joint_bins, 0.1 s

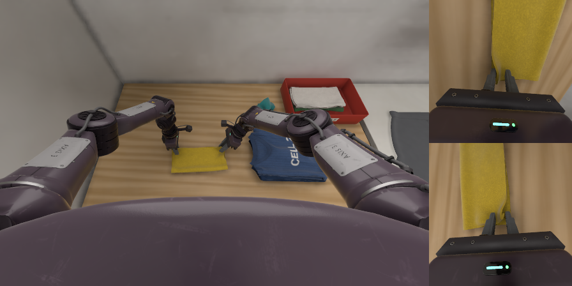R joints 61 5 -127 31 -27 45 -129, 507 -37 29, -20 53 -82, 98 6 -21, 22. L joints 60 15 -101 36 -65 4 27, 493 194 29, -20 -5 -98, -98 -5 20, 20. Torso joints 944. Base. Head 0 62. Camera 122 1 816, 47 0 -89, 0 -100 0

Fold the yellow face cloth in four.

128 128 128 128 128 128 128 50 128 128 128 128 128 128 128 46 128 128 128 128 128 128
